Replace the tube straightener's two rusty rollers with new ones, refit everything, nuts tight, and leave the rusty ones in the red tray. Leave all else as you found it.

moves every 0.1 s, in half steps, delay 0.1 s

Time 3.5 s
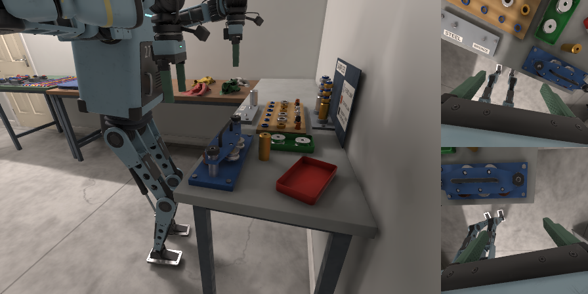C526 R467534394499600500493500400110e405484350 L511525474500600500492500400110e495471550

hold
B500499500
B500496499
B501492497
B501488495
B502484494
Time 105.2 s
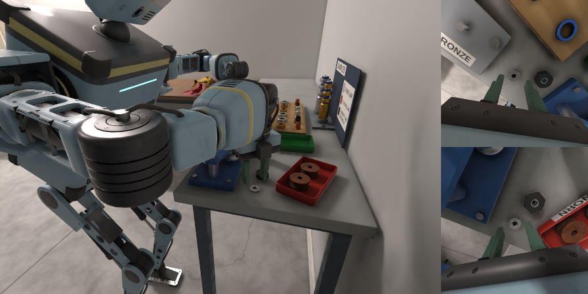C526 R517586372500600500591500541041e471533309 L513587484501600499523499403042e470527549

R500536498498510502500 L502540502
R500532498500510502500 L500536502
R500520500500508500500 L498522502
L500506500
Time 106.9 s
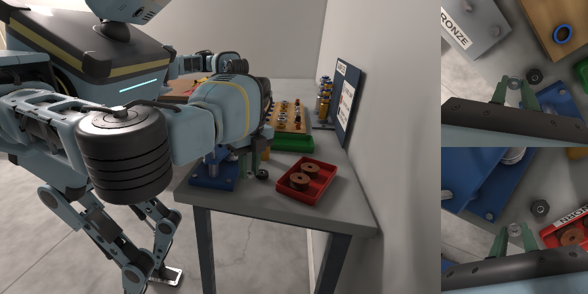C526 R510578375500600500580500559026e470526308 L512578474500600500553500415026e482526542

R415428538500438500500 L489432394500434500500
R419448536500442502500 L489448398500438502500
R441480526500458502500 L492478424498454502500
R466506515500474502500 L495506456498470500500
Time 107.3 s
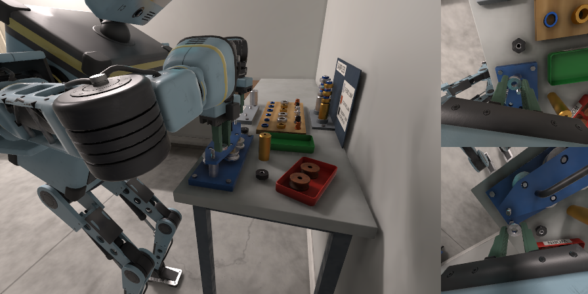C526 R492564382500600500547500588026e470521309 L510565452500600501585500447026e499522526

R486512508500488502500 L499512482500484500500
L500504494
hold
hold
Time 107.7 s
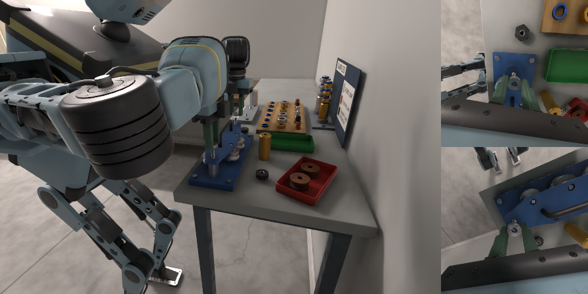C526 R490566383499600500540501592026e471522309 L509566448500600501590500456026e501523524

hold
hold
R500502498 L500502502
hold
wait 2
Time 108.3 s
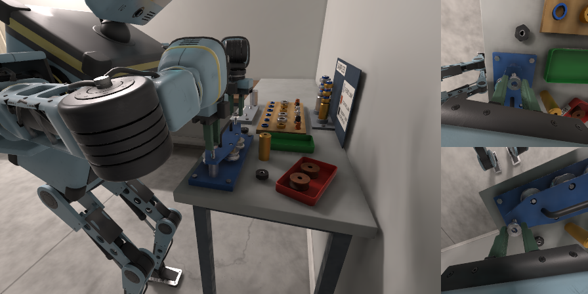C526 R490566383499600500540501592026e471523309 L509566448500600501590500456026e500523524

R500516500 L498518500
R498534500500500498500 L498534500498500500500
R498542500 L498540500
R498542500500500500500 L500536500
R500524498 L500524500
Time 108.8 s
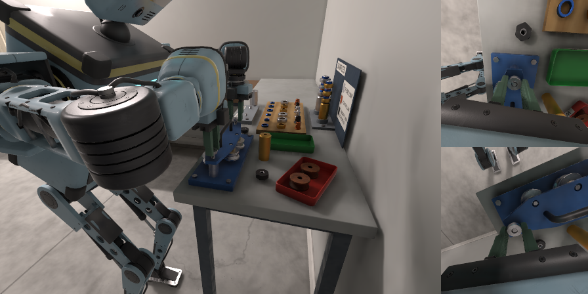C526 R489573384500600500540500592026e470527308 L509573448500600500590500456026e500527525

R500508498
hold
hold
R500504498500500500511 L500502500500500500512
